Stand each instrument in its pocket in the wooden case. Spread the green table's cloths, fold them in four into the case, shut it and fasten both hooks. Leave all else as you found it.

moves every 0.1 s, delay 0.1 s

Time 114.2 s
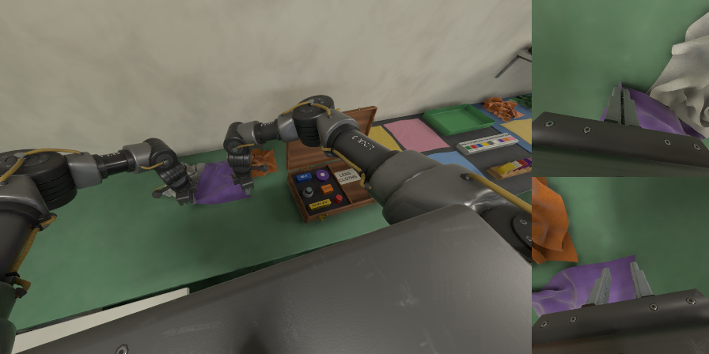C556 R474668349500600499539499408032e528570344 L419669337500600500472500596002e384568299

R500512500
R500508500500500501500
R500503500
R500501500500500500500
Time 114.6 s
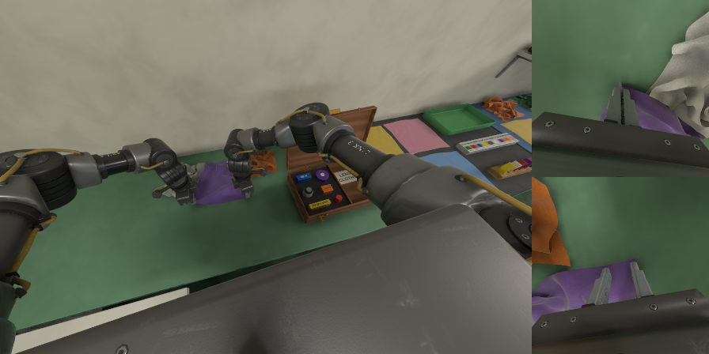C556 R474673350499600500539500408032e526574342 L419669337500600500472500596002e384568298

hold
hold
R500500500500500500497
R500501500
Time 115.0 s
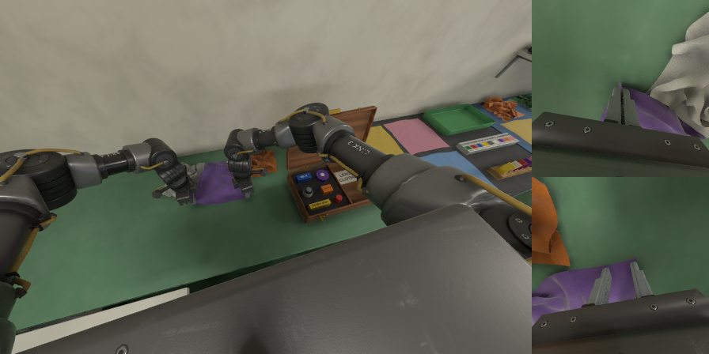C556 R474673350500600500539500408032e526574342 L419669337500600500472500596002e384568299

R500502500
R500503499500500500497
hold
R500503500500500500497
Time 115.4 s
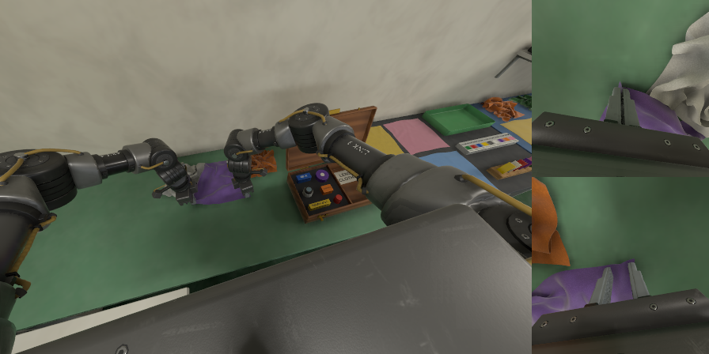C556 R473673350500600500539500408026e526574342 L419669337500600500472500596002e384568299

hold
R501503500500500500497
hold
R501503500500500500497
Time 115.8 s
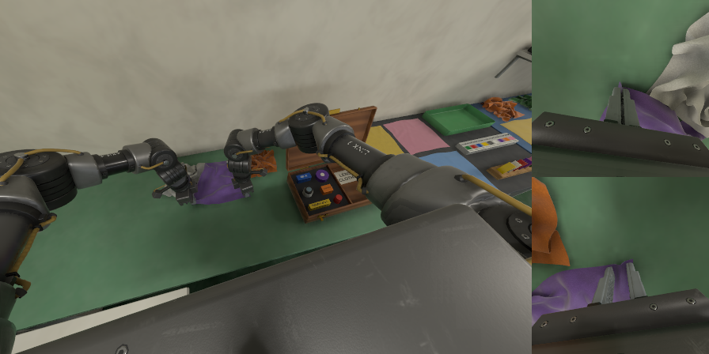C556 R473673350500600500539500408021e526574342 L419669337500600500472500596002e384568299

hold
R500503500500500500497
hold
R500504500500500500497
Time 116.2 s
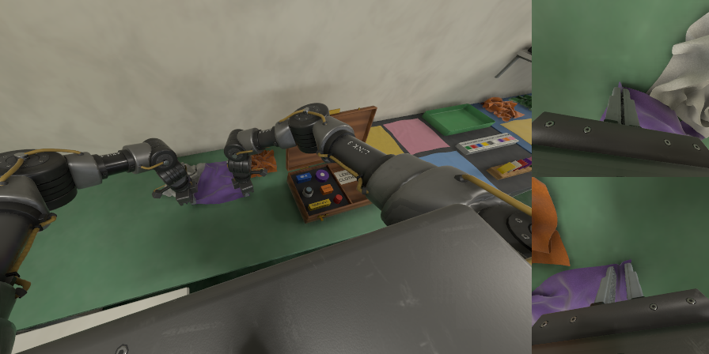C556 R473673350500600500540500408016e526574342 L419669337500600500472500596002e384568299

R501503500
R501503500500500500497
hold
R500503500500500500497
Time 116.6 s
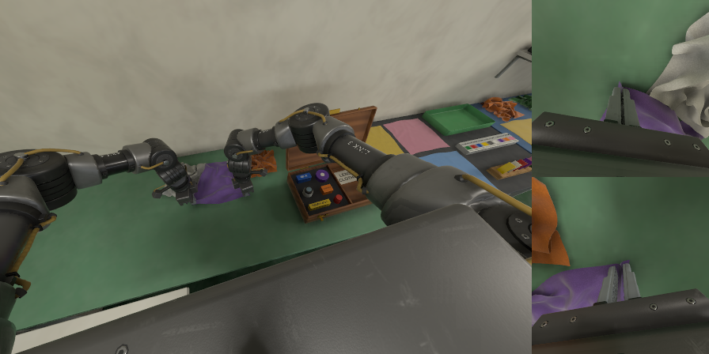C556 R473673350500600500540500408010e526574342 L419669337500600500472500596002e384568299

hold
R500503500500500500497
hold
hold
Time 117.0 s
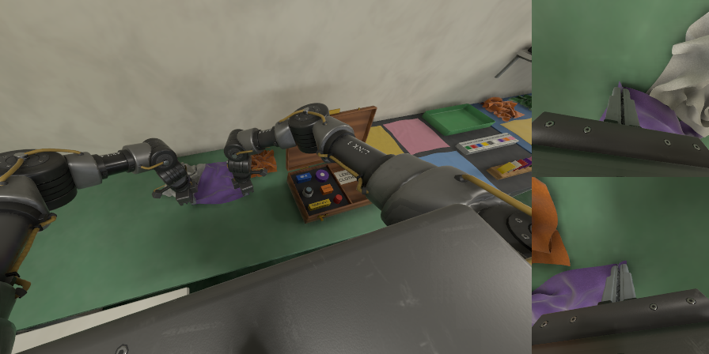C556 R473673350500600500540500408002e526574342 L419669337500600500472500596002e384568299

hold
hold
R501503500500500500507
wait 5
R500498501499501500490 L500496500
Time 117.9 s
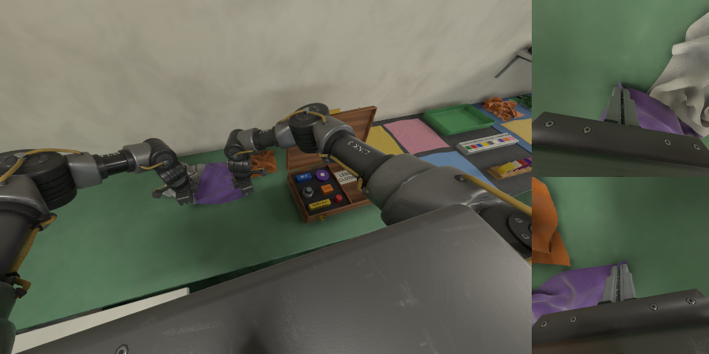C556 R473673350499600500540501408002e526574342 L419669337500600500472500596002e384568299

R500492502499503500500 L499490501
R499483504500504500500 L499482501
R498475504500505500500 L499476500
R498469505500506499500 L499471501
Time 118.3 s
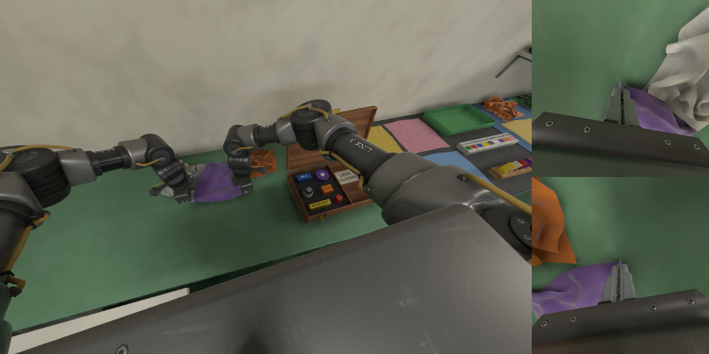C556 R473668350499600500536500407002e527572343 L419663337500600500472500596002e383565298

R498465506500506499500 L498467502500500500500
R497463508500505500500e500473506 L499466504e496475501
R498463508499503500500e498466505 L498466506e497474503
R498463508e496460504 L498466507e499473502
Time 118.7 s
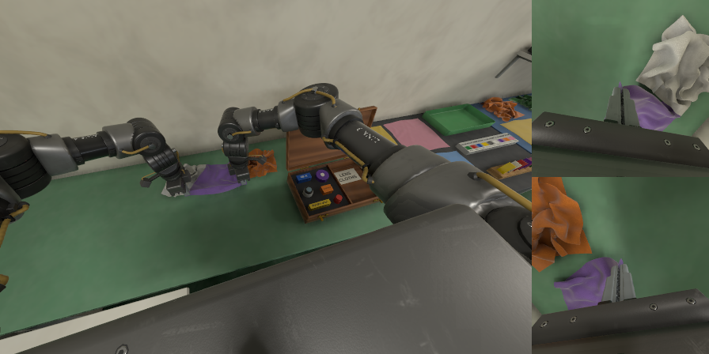C556 R472654354500600500528500404002e528563345 L418650339500600500472500596002e380557298

R498463507e497462502 L498466508500500500500e500468502
R498463508e497462501 L498465508e502467502
R498463508e497466499 L498465508e504463501
R498463508e498467498 L498466507e504468500
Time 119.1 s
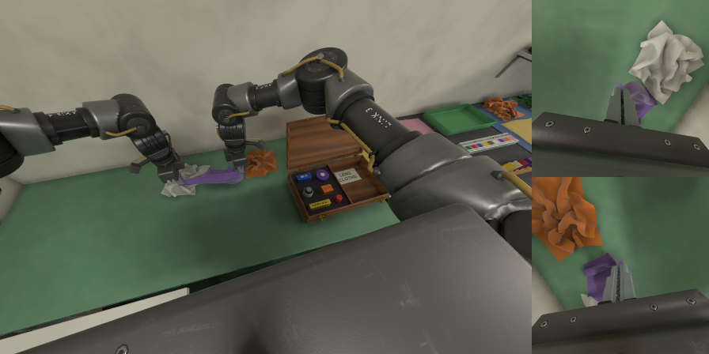C556 R471638357500600499528499404002e527547347 L417635342500600500472500596002e381544299

R498463508e497466496 L498466507e503474499
R497463508e497467495 L498466507e503474498
R497464507 L498466507e506470498
R498468506 L498470506e507472498
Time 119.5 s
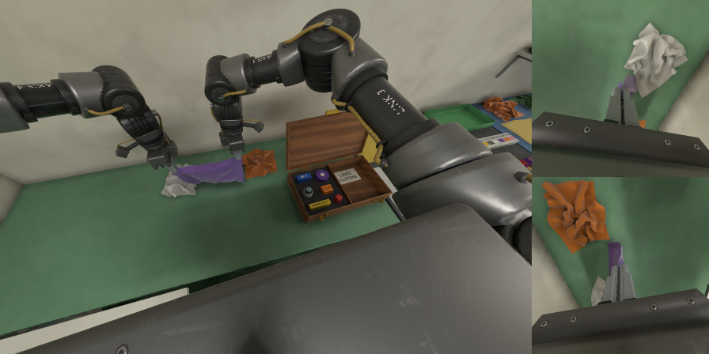C556 R470622360500600499528499404002e526532345 L416621345500600500472500596002e382531299

R499473506e498479495 L499474506
R499479505e496480494 L499480505
R499485503e498484495 L499486503
R499492501 L499494501
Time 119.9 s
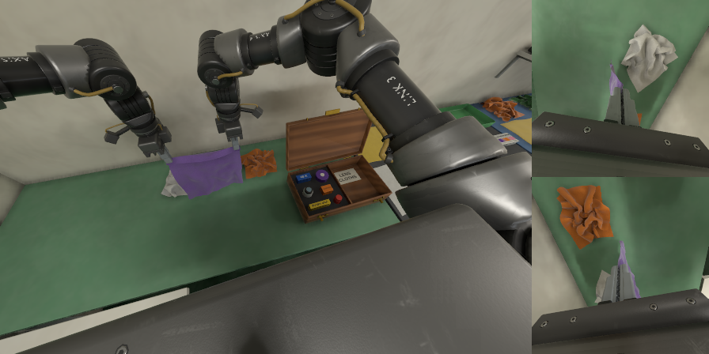C556 R469612363500600499528499404002e525523343 L415611347500600500472500596002e384522298

hold
hold
hold
hold
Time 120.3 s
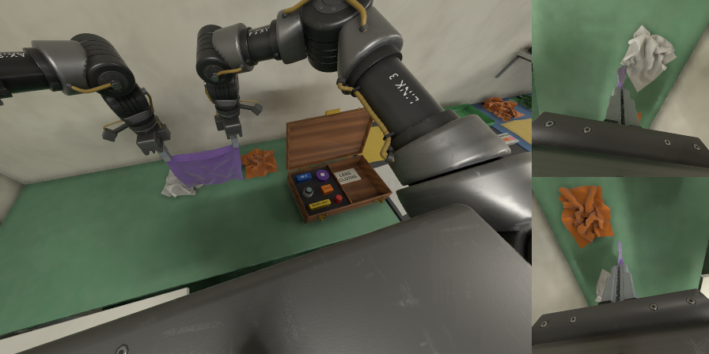C556 R469610363500600499528499404002e525521343 L415610347500600500472500596002e385521298

hold
hold
hold
hold
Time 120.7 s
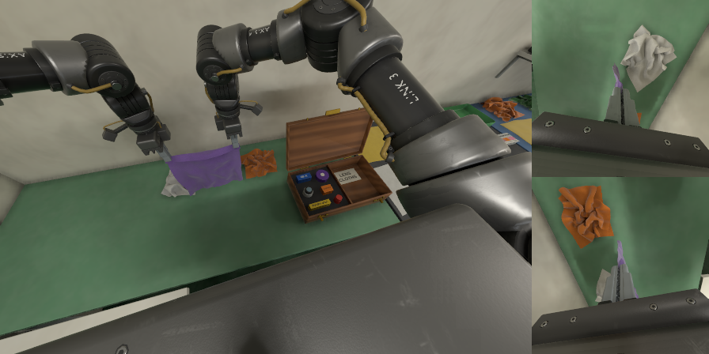C556 R469610363500600499528499404002e525521343 L415610347500600500472500596002e385521298

hold
hold
hold
hold
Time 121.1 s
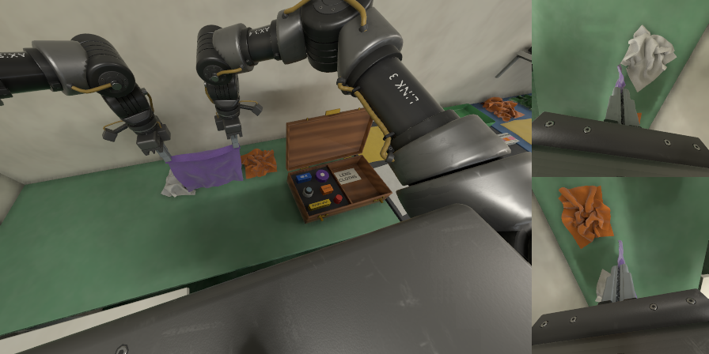C556 R469610363500600499528499404002e525521343 L415610347500600500472500596002e385521298

hold
hold
hold
hold
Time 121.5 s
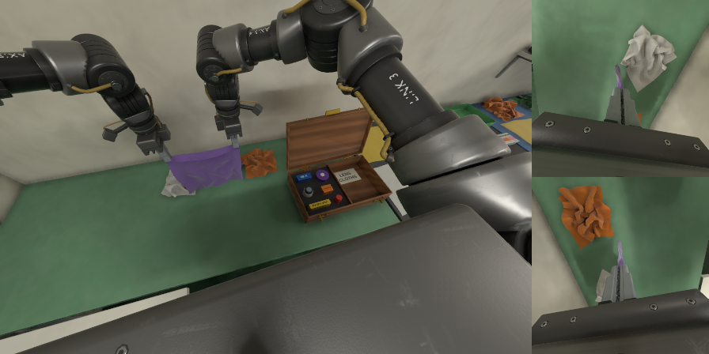C556 R469610363500600499528499404002e525521343 L415610347500600500472500596002e385521298

hold
hold
hold
hold
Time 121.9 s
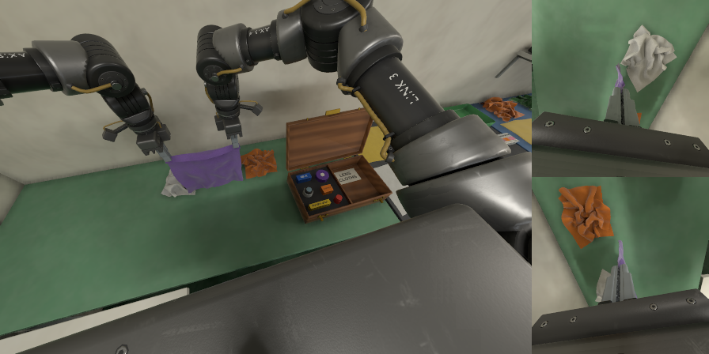C556 R469610363500600499528499404002e525521343 L415610347500600500472500596002e385521298

hold
hold
hold
hold
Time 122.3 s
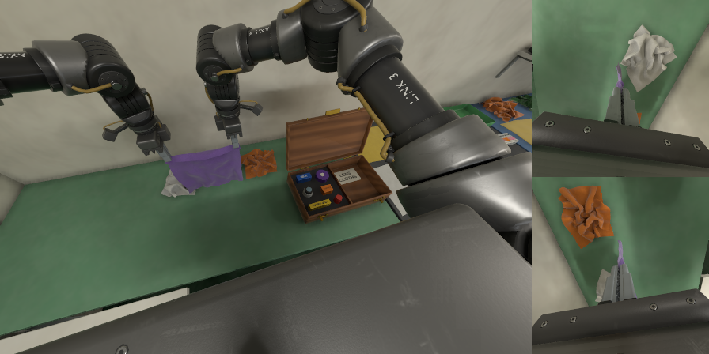C556 R469610363500600499528499404002e525521343 L415610347500600500472500596002e385521298

hold
hold
hold
hold
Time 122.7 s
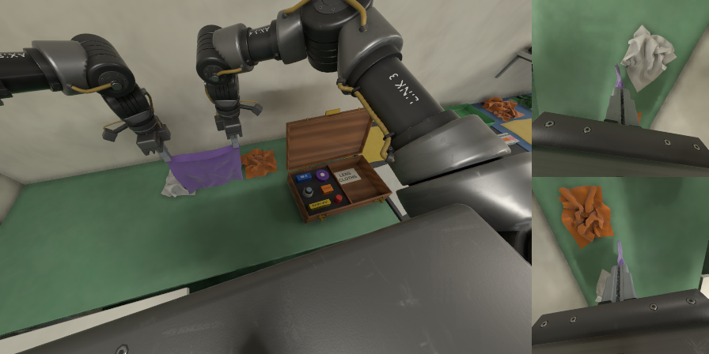C556 R469610363500600499528499404002e525521343 L415610347500600500472500596002e385521298

hold
hold
hold
hold
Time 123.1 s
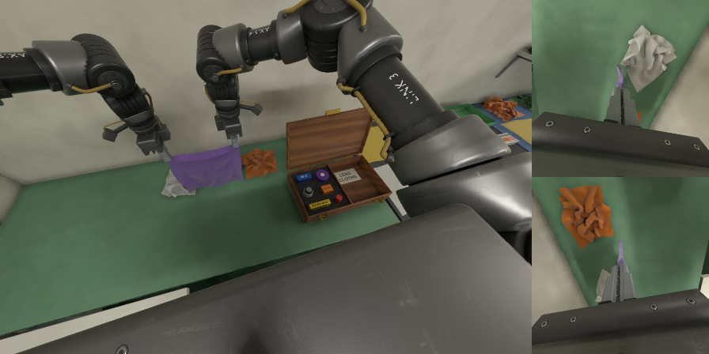C556 R469610363500600499528499404002e525521343 L415610347500600500472500596002e385521298

hold
hold
hold
hold
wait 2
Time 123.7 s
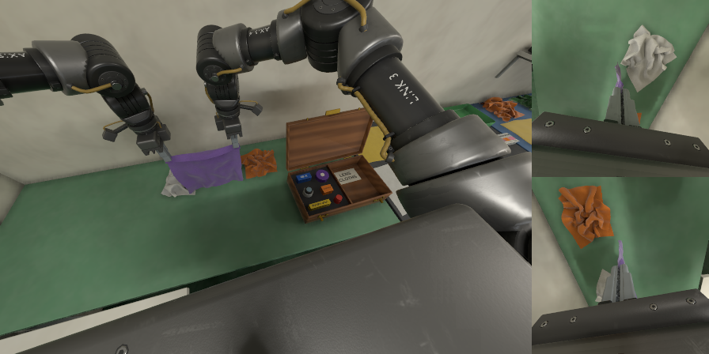C556 R469610363500600499528499404002e525521343 L415610347500600500472500596002e385521298

hold
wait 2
R501505499 L501504499
R501510498501501500500 L501510498
R502516496 L501516495
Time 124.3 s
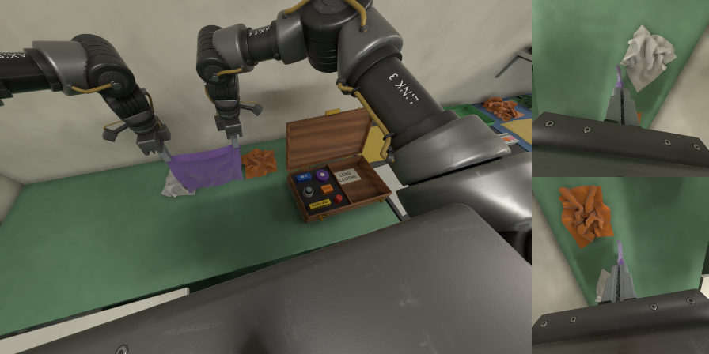C556 R470611363500600499528499404002e525522343 L415610347500600500472500596002e385521298

R503519493 L502519492
R504523487 L504523487
R505525482 L505525483
R506525480 L505526480
